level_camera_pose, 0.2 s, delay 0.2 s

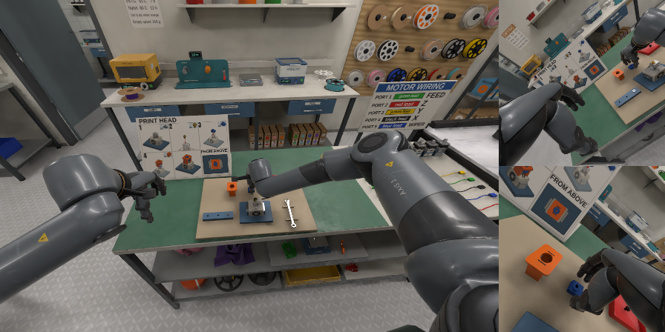R 9 623 573, -1 100 0, -8 0 100, 38, tips 17 19 124, 26 74 125, 6 74 125, -13 40 67. L -252 405 311, 0 100 0, 7 0 -100, 69, tips 17 -4 123, 27 -89 125, 6 -89 125, -13 -40 67. Camera 668, 0 66 75, 100 0 0
R502656393499600500492500600038t500500500i500500500m500500500r500500500 L437601328500600500507500400069t500500500i500500500m500500500r500500500

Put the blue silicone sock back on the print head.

R502659394499600500492500600039
